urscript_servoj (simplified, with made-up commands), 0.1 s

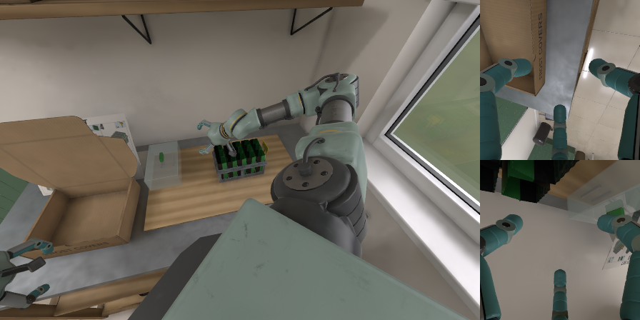R joints 58 87 -83 120 38 -47 28, 490 -464 191, 75 -5 -66, 43 80 42, 95, tips 0 -55 147, 48 28 147, -48 28 147. L joints 74 38 -75 116 100 -105 98, 507 126 217, 29 -14 -95, -94 13 -31, 75, tips 0 46 147, 39 -23 147, -39 -23 147. Torso joints 473. Base. Head -57 48. Camera 68 -68 687, 36 -56 -74, -84 -55 0
right: servoj([1.0163, 1.5103, -1.4566, 2.1002, 0.6614, -0.8125, 0.4820])
right: rq_move(85)
right: set_thumb([0.000, -0.055, 0.147])
right: set_index([0.048, 0.028, 0.147])
right: set_middle([-0.048, 0.028, 0.147])
left: servoj([1.2854, 0.6659, -1.3080, 2.0189, 1.7378, -1.8370, 1.7174])
left: rq_move(121)
left: set_thumb([0.000, 0.046, 0.147])
left: set_index([0.039, -0.023, 0.147])
left: set_middle([-0.039, -0.023, 0.147])
set_torso([0.473])
set_base([0.000, 0.000, 0.0000])
set_head([-0.9940, 0.8371])

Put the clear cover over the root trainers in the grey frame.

right: servoj([1.1851, 1.3335, -1.5285, 1.8898, 1.0813, -0.7430, -0.1400])
right: rq_move(83)
right: set_thumb([0.000, -0.056, 0.147])
right: set_middle([-0.049, 0.028, 0.147])
left: servoj([1.2823, 0.6668, -1.3076, 2.0201, 1.7345, -1.8354, 1.7165])
left: rq_move(120)
left: set_thumb([0.000, 0.045, 0.147])
set_torso([0.475])
set_base([0.000, 0.000, -0.0001])
set_head([-0.9928, 0.8372])
